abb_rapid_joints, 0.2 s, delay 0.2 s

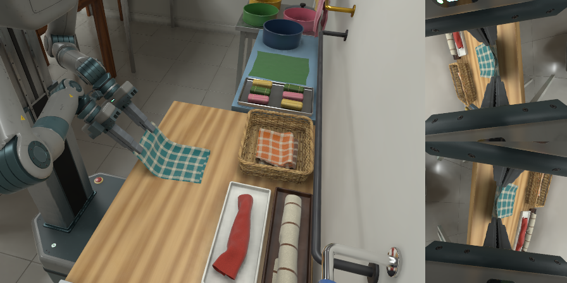R joints 39 33 -116 130 -21 -98 19, 370 -122 900, 71 6 -70, 70 0 71, 2. L joints -23 -1 -44 120 -42 -64 -51, 368 -16 900, 71 -5 -70, -70 0 -71, 2. Torso joints 928. Base. Camera 766 -798 1616, -17 73 -67, 97 25 3
T_ROB_R: MoveAbsJ [39.0,33.3,-116.0,129.7,-21.2,-97.9,18.8], vmax, fine, tool0;
T_ROB_R: g_MoveTo 2.2;
T_ROB_L: MoveAbsJ [-23.4,-0.9,-43.6,119.6,-42.4,-64.0,-50.6], vmax, fine, tool0;
T_ROB_L: g_MoveTo 2.3;
Set_torso [928.1];
Set_base [0.0,0.0,0.0];

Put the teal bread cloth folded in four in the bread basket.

T_ROB_R: MoveAbsJ [47.2,33.2,-109.3,137.2,-8.7,-101.5,14.0], vmax, fine, tool0;
T_ROB_R: g_MoveTo 0.5;
T_ROB_L: MoveAbsJ [-15.8,-4.8,-41.4,127.9,-35.2,-77.8,-62.2], vmax, fine, tool0;
T_ROB_L: g_MoveTo 0.3;
Set_base [0.0,-0.1,0.0];
